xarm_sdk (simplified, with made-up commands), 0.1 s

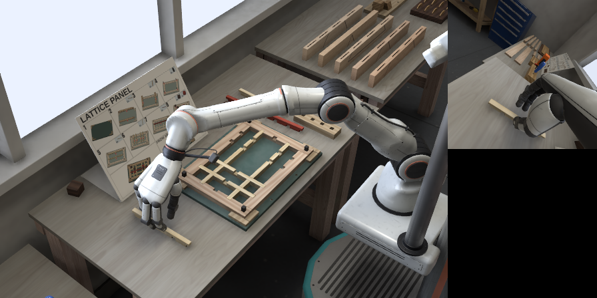R 518 612 52, 0 0 -100, -3 100 0, 24, tips 21 44 177, 33 89 178, 9 89 178, -14 57 94, -30 55 84. Base. Camera -312 1368 1318, 47 -58 -67, -78 -63 0
arm.set_servo_cartesian([517.8, 612.1, 51.6, -180.0, 0.1, -178.4])
arm.set_gripper_position(151)
arm.move_thumb(21.2, 43.5, 176.8)
arm.move_index(33.5, 88.8, 178.2)
arm.move_middle(9.1, 89.3, 177.8)
arm.move_ring(-14.1, 57.0, 94.1)
arm.move_little(-30.3, 55.4, 84.3)
base.move(0.0, 0.0, 0.0)

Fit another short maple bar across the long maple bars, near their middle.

arm.set_servo_cartesian([515.6, 613.3, 36.8, -179.9, 0.1, -178.4])
arm.set_gripper_position(154)
arm.move_thumb(21.3, 43.6, 176.8)
arm.move_index(33.5, 88.9, 178.2)
arm.move_middle(9.0, 90.1, 177.6)
arm.move_ring(-14.2, 57.1, 94.0)
arm.move_little(-29.9, 55.3, 84.4)
base.move(0.0, 0.1, 0.0)
